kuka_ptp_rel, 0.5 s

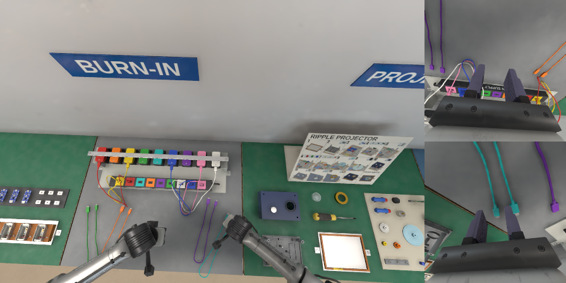R joints -14 20 -50 101 2 -77 93, 162 -94 44, 0 0 -100, 65 76 0, 34. L joints -19 45 -47 128 12 -81 55, 141 215 152, 0 0 -100, 5 100 0, 38. Torso joints 618. Base. Head 0 69. Camera 216 0 942, 36 0 -93, 0 -100 0

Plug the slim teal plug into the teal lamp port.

R: PTP_REL {A1 0.87, A2 -1.65, A3 0.18, A4 -6.12, A5 0.02, A6 3.84, A7 -0.50}
R: GRIP(22.5)
L: GRIP(38.6)
